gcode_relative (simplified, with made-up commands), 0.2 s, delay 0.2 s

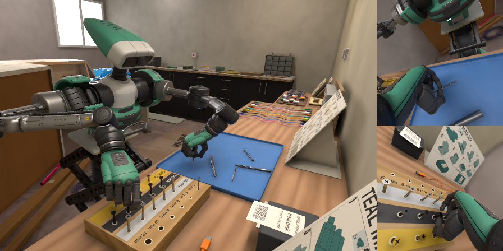R 520 -403 60, 5 -12 -99, 90 -42 10, 11, tips 17 27 107, 18 63 108, 6 44 67, -10 42 59, -22 40 55. L 501 -42 30, -7 5 -100, 87 49 -3, 0, tips 18 -38 106, 19 -52 108, 7 -44 64, -10 -42 58, -22 -41 53. Base. Camera 862 -737 426, -46 83 -32, 87 49 4

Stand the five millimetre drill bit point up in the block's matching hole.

T1 G91 G1 X0.0 Y37.3 Z12.7 A1.3 B0.0 C0.0 S12.6
T1 M100 (ring) -0.1 0.9 1.2
T1 M100 (little) 0.1 -0.3 2.1
T2 G91 G1 X4.0 Y14.9 Z12.5 A-1.2 B6.9 C13.8 S0.1
